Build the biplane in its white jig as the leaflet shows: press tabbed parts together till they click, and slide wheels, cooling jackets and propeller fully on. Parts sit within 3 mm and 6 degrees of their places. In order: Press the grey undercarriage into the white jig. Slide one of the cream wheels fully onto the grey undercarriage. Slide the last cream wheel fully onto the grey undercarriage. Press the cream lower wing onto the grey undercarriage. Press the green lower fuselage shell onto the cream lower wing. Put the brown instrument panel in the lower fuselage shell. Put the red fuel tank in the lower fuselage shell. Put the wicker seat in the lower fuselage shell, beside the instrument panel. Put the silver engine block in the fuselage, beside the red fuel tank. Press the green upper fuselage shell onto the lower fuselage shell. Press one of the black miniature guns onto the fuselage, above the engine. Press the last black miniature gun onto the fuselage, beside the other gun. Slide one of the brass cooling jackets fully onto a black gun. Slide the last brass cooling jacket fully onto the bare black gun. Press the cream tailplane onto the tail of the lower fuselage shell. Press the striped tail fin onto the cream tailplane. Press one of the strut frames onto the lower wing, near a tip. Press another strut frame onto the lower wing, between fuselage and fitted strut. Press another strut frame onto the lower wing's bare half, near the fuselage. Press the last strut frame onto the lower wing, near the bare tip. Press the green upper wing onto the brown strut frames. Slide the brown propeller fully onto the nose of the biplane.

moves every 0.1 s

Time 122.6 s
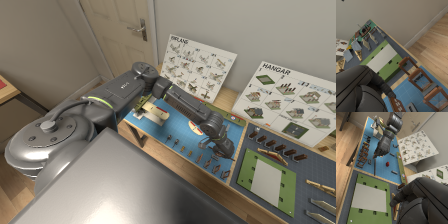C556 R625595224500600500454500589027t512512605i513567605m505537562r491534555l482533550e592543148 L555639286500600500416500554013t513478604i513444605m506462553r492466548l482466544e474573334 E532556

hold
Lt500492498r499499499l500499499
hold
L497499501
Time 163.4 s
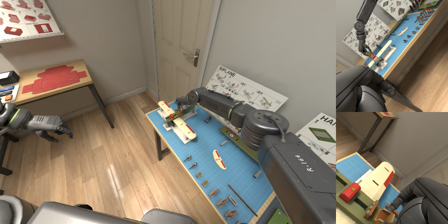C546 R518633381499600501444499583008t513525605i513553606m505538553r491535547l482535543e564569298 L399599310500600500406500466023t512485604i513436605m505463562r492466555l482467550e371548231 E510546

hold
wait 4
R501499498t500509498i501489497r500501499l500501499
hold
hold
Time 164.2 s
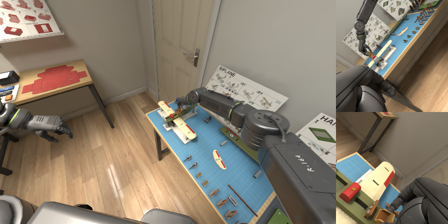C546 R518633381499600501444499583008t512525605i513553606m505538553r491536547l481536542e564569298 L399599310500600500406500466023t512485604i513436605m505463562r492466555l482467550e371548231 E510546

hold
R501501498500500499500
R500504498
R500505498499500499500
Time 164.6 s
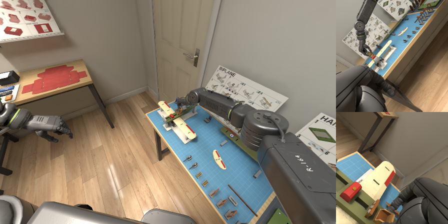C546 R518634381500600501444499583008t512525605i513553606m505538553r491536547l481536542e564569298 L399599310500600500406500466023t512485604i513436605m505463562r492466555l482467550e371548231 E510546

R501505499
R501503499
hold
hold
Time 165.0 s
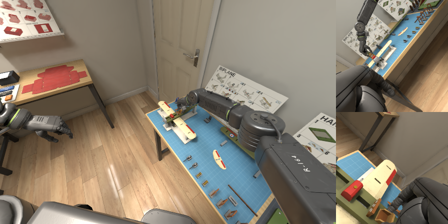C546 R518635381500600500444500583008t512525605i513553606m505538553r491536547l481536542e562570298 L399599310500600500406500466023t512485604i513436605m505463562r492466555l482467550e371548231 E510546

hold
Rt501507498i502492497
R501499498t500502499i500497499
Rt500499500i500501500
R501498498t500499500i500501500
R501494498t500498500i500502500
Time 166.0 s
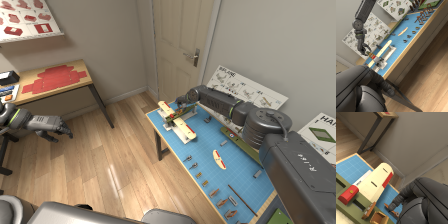C546 R518629381500600500444500583018t512519605i512560606m505538555r491535548l482534544e564568298 L399599310500600500406500466023t512485604i513436605m505463562r492466555l482467550e371548231 E510546

R500467499m500499506r500499504l501499505
R501471498i500500499m500499505r500499506
R501477498m500500503l500500503
R501486498r500500503
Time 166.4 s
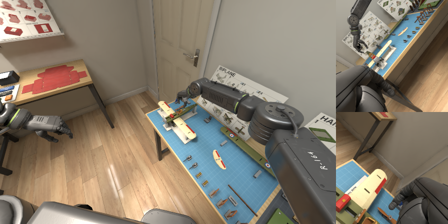C546 R518621381500600500444500583018t512518605i513561605m505536561r492534554l482533548e567563298 L399599310500600500406500466023t512485604i513436605m505463562r492466555l482467550e371548231 E510546

Rm500500501r500500502l500500501
Rm500500501
hold
Rl500500501
hold
B498498500
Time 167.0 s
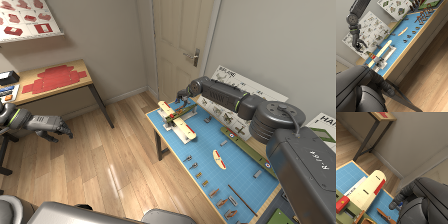C546 R518620381500600500444500583018t512518605i513561605m505536562r492534555l482533550e567562298 L399599310500600500406500466023t512485604i513436605m505463562r492466555l482467550e371548231 E510546

B494494500
B487487500
B479480499
B472473499
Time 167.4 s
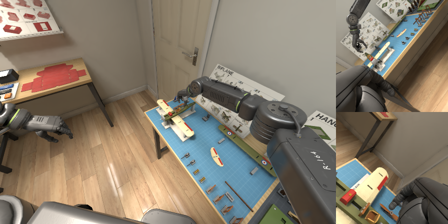C546 R518620380501600500444501583018t512518605i513561605m505536562r492534555l482533550e569561297 L399599309500600499406500466023t512485604i513436605m505463562r492466555l482467550e372548229 E510546

B467468499
B462463499
B457459499
B454455499
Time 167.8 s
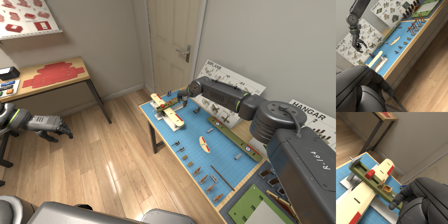C546 R518620381500600500444500583018t512518605i513561605m505536562r492534555l482533550e568562298 L399599309500600500406500466023t512485604i513436605m505463562r492466555l482467550e372548230 E510546

B452453499
B451452499
B450451499
B451452499
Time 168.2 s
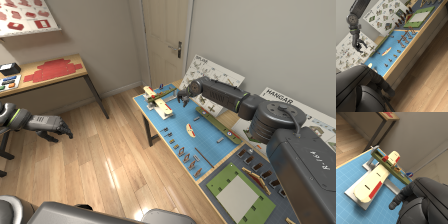C546 R518620381500600500444500583018t512518605i513561605m505536562r492534555l482533550e570562295 L399599310500600500406500466023t512485604i513436605m505463562r492466555l482467550e373548228 E510546

B453455499
B456458499
B460461499
B465466499
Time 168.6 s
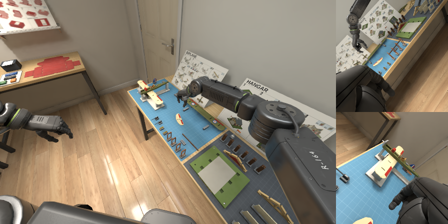C546 R517620382500600500444500583018t512518605i513561605m505536562r492534555l482533550e567562299 L399599310500600500406500466023t512485604i513436605m505463562r492466555l482467550e371548232 E510546

B471471499
B477477499
B484484500
B491492500
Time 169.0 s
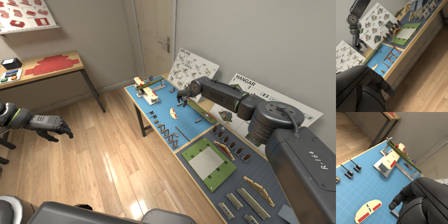C546 R517620382500600500444500583018t512518605i513561605m505536562r492534555l482533550e567562299 L398599310500600500406500466023t512485604i513436605m505463562r492466555l482467550e371548232 E510546

hold
hold
hold
hold
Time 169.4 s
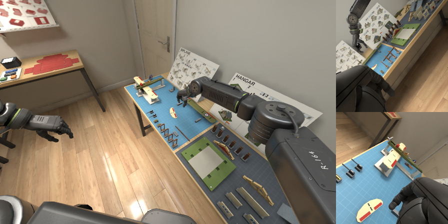C546 R518620381500600500444500583018t512518605i513561605m505536562r492534555l482533550e567562298 L399599310500600499406500466023t512485604i513436605m505463562r492466555l482467550e372548231 E510546

hold
hold
hold
hold
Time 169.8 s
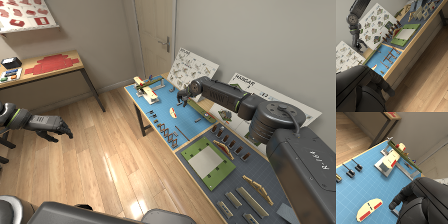C546 R518620381500600500444500583018t512518605i513561605m505536562r492534555l482533550e567562299 L399599310500600500406500466023t512485604i513436605m505463562r492466555l482467550e371548231 E510546

hold
hold
hold
E499500
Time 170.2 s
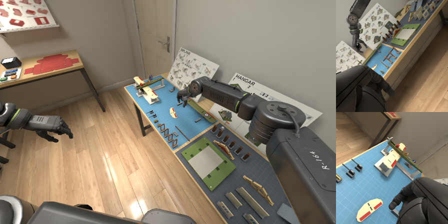C546 R518620381500600500444500583018t512518605i513561605m505536562r492534555l482533550e568562298 L399599310500600500406500466023t512485604i513436605m505463562r492466555l482467550e371548231 E510546

E487499
E462498
E430497
E398496
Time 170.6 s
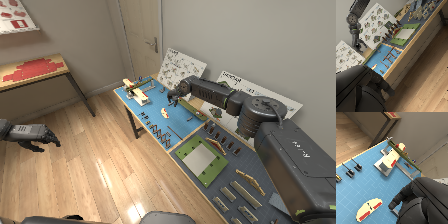C546 R498620382500600500434500575018t512518605i513561605m505536562r492534555l482533550e558562307 L389599296500600500411500454023t512485604i513436605m505463562r492466555l482467550e372548215 E503546

E372495
E354494
E348494
E354494
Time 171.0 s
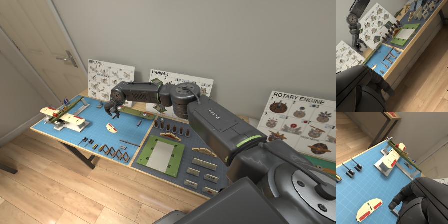C544 R424620363500600500406500534018t512518605i513561605m505536562r492534555l482533550e513562326 L370600236500600500444500417023t512485604i513436605m505463562r492466555l482467550e394549156 E474545

E370495
E396496
E430497
hold
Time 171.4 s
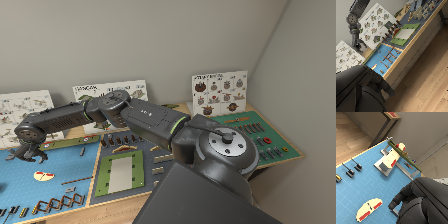C543 R363621301500600500403500478018t512518605i513561605m505536562r492534555l482533550e458563318 L387600165500600500498500400023t512485604i513436605m505463562r492466555l482467550e451549111 E441543

hold
hold
hold
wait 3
Rt501499500i500501501m500500501
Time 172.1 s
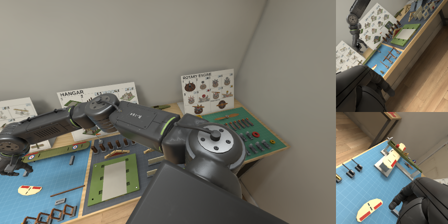C543 R359621294500600500404500472018t512518605i513561605m505536562r492534555l482533550e453563316 L391600159500600500503500400023t512485604i513436605m505463562r492466555l482467550e457549109 E438543

Rt500493501i501508502m499501510
Rt500483501i502515502m498509527
Rt500476499i504520500m498532539
Rt501479498i505519498m500550531
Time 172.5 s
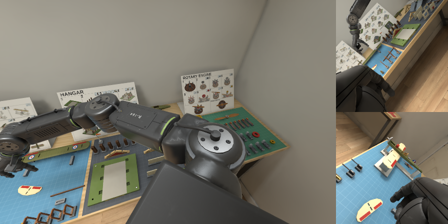C543 R359621294500600500404500472046t512503606i515577607m504546591r492534555l482533550e453563316 L391600159500600500503500400023t512485604i513436605m505463562r492466555l482467550e457549109 E438543

Ri505512497m501539514
Rm502524501
Rm501510500
Rm501505500
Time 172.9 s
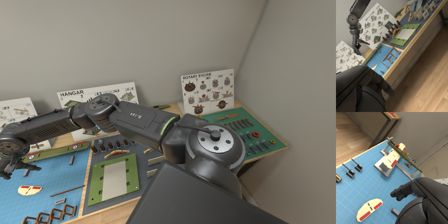C543 R359621294500600500404500472081t513490603i519585606m505589605r492534555l482533550e453563316 L391600159500600500503500400023t512485604i513436605m505463562r492466555l482467550e457549109 E438543

hold
hold
R506499504t500509501i501497500m500495500
R512499510t500515501i501491500m500489500
R523499521500501500500t499514500i500492499m500488500
